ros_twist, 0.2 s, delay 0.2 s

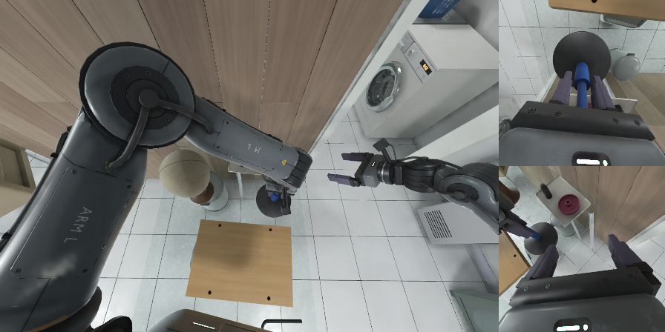R 529 -246 189, 34 62 -71, 88 -47 0, 94. L 418 -53 101, 0 0 -100, -2 100 0, 38. Base. Head 12 64. Camera 220 12 715, 43 9 -90, 20 -98 0

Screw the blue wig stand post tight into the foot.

right_twist: {linear: {x: 0.000, y: 0.000, z: 0.000}, angular: {x: 0.00, y: 0.00, z: 0.00}}
right_gripper: {position: 0.094}
left_twist: {linear: {x: 0.000, y: 0.000, z: 0.000}, angular: {x: 0.00, y: 0.00, z: 1.44}}
left_gripper: {position: 0.038}
cmd_vel: {linear: {x: 0.000, y: 0.000}, angular: {z: 0.00}}
head: {pan: 0.00, tilt: 0.00}
